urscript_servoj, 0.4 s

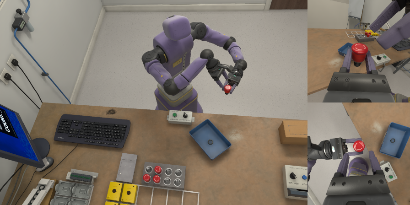R joints 106 14 -70 102 -108 96 63, 399 46 272, 52 20 -83, 37 -93 1, 50. L joints 39 45 -30 106 -60 38 -58, 425 56 210, 37 -93 0, -93 -37 1, 32. Torso joints 293. Camera 898 -565 1421, -47 20 -86, 59 80 -14
servoj([1.8572, 0.2512, -1.2152, 1.7889, -1.8788, 1.6823, 1.0959]) # right
rq_move(69) # right
servoj([0.6875, 0.7882, -0.5246, 1.8517, -1.0385, 0.6598, -1.0158]) # left
rq_move(135) # left
set_torso([0.293])

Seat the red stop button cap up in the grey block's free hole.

servoj([1.8413, 0.2461, -1.2257, 1.7773, -1.8944, 1.6627, 1.0854]) # right
servoj([0.6869, 0.7893, -0.5232, 1.8528, -1.0374, 0.6602, -1.0163]) # left
rq_move(255) # left
